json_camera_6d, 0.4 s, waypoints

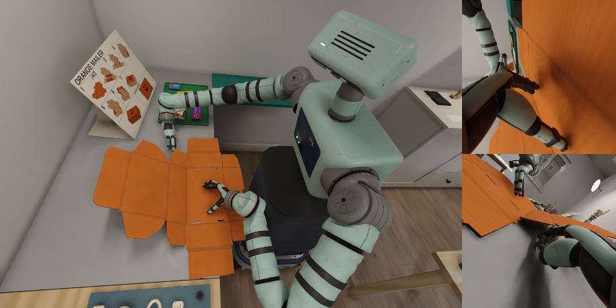R -260 -24 914, -6 89 45, 20 46 -87, 0, tips 27 65 80, 24 93 102, 5 34 54. L -84 165 771, -77 46 44, 16 81 -57, 81, tips 13 11 103, 18 -88 105, 4 -90 106. Base. Camera 1486, 14 -61 -78
{"right": {"position": [-0.260, -0.024, 0.914], "rotation": [0.977, -0.038, 0.210, 0.204, 0.457, -0.866], "gripper": 0.000, "thumb": [0.027, 0.065, 0.080], "index": [0.024, 0.093, 0.102], "middle": [0.005, 0.034, 0.054]}, "left": {"position": [-0.084, 0.165, 0.771], "rotation": [0.613, 0.370, 0.699, 0.159, 0.808, -0.567], "gripper": 0.081, "thumb": [0.013, 0.011, 0.103], "index": [0.018, -0.088, 0.105], "middle": [0.004, -0.090, 0.106]}, "base": [0.000, 0.000, 0.000]}

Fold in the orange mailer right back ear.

{"right": {"position": [-0.243, -0.021, 0.884], "rotation": [0.975, -0.044, 0.218, 0.214, 0.454, -0.865], "gripper": 0.000, "thumb": [0.027, 0.066, 0.079], "index": [0.024, 0.093, 0.101], "middle": [0.005, 0.033, 0.054]}, "left": {"position": [-0.086, 0.173, 0.781], "rotation": [0.606, 0.374, 0.702, 0.158, 0.809, -0.566], "gripper": 0.081, "thumb": [0.014, 0.010, 0.104], "index": [0.018, -0.089, 0.105], "middle": [0.003, -0.090, 0.105]}, "base": [0.000, 0.000, 0.000]}
